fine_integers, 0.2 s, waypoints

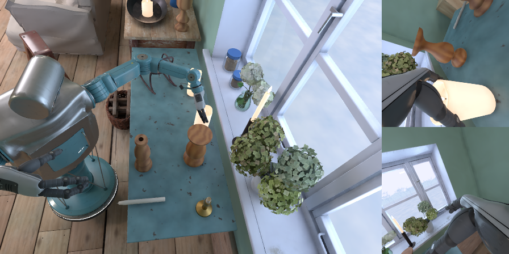R 510 -99 1349, 11 90 -42, 99 -9 7, 96, tips 15 -12 123, 21 106 124, 4 106 125. L 491 622 892, 29 30 -91, -71 71 0, 96, tips 15 11 123, 21 -103 125, 4 -106 125. Camera 850 -161 1898, -28 53 -80, 79 61 12
50951,-9923,134923,-15849,-15180,-10851,9600,1501,-1200,12308,2122,10562,12426,404,10631,12533,49074,62208,89200,-10451,25259,2346,9600,1512,1067,12342,2107,-10293,12514,376,-10564,12510

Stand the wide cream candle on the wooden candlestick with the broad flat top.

50960,-9931,134896,-15849,-15179,-10851,9600,1500,-1198,12309,2123,10560,12426,403,10630,12534,49071,62204,89214,-10452,25257,2347,8590,1502,308,12403,2112,-9917,12475,376,-10122,12513
